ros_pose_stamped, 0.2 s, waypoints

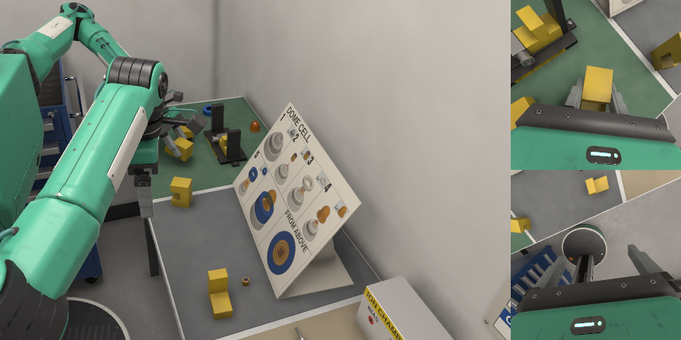R 420 -218 316, 0 0 -100, 0 -100 0, 110. L 483 282 53, 50 -36 -79, -57 -82 1, 40. Camera 483 -848 834, 16 78 -60, 99 -15 7
right_pose: {position: {x: 0.4204, y: -0.2181, z: 0.3159}, orientation: {x: 1.000, y: 0.000, z: -0.001, w: 0.001}}
right_gripper: {position: 0.1100}
left_pose: {position: {x: 0.4830, y: 0.2819, z: 0.0533}, orientation: {x: 0.903, y: -0.283, z: 0.306, w: 0.101}}
left_gripper: {position: 0.0399}

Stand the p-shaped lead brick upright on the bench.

right_pose: {position: {x: 0.4203, y: -0.2191, z: 0.3155}, orientation: {x: 1.000, y: 0.000, z: 0.000, w: 0.001}}
left_pose: {position: {x: 0.4824, y: 0.2876, z: 0.0633}, orientation: {x: 0.979, y: -0.138, z: 0.149, w: 0.025}}
left_gripper: {position: 0.0000}
